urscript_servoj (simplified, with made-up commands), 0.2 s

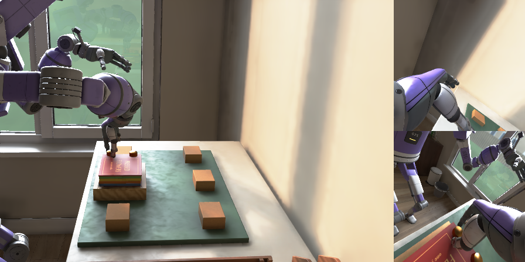R joints 136 53 -118 109 -50 53 113, 429 -125 106, 0 0 -100, -24 97 0, 16, tips 15 25 124, 15 69 126, 7 44 70, -10 40 65. L joints 49 45 23 127 68 -79 73, 504 266 310, 40 -80 -45, -90 -44 0, 96, tips 15 12 123, 21 -106 124, 4 -106 125, -13 -107 122. Torso joints 379. Base. Camera 262 -1482 625, 30 90 -31, 95 -30 5
right: servoj([2.3803, 0.9192, -2.0626, 1.9040, -0.8753, 0.9229, 1.9701])
right: rq_move(211)
right: set_thumb([0.015, 0.025, 0.124])
right: set_index([0.015, 0.069, 0.126])
right: set_middle([0.007, 0.044, 0.070])
right: set_ring([-0.010, 0.040, 0.065])
left: servoj([0.8536, 0.7770, 0.3961, 2.2143, 1.1913, -1.3783, 1.2679])
left: rq_move(0)
left: set_thumb([0.015, 0.012, 0.123])
left: set_index([0.021, -0.106, 0.124])
left: set_middle([0.004, -0.106, 0.125])
left: set_ring([-0.013, -0.107, 0.122])
set_torso([0.379])
set_base([0.000, 0.000, 0.0000])

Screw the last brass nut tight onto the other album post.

right: servoj([2.2938, 0.7830, -1.9662, 1.7264, -0.7983, 1.2342, 1.5646])
right: rq_move(210)
right: set_thumb([0.016, 0.025, 0.124])
right: set_middle([0.007, 0.044, 0.072])
right: set_ring([-0.010, 0.040, 0.066])
left: servoj([0.8526, 0.7764, 0.3967, 2.2136, 1.1919, -1.3777, 1.2667])
set_base([0.000, 0.000, 0.0001])
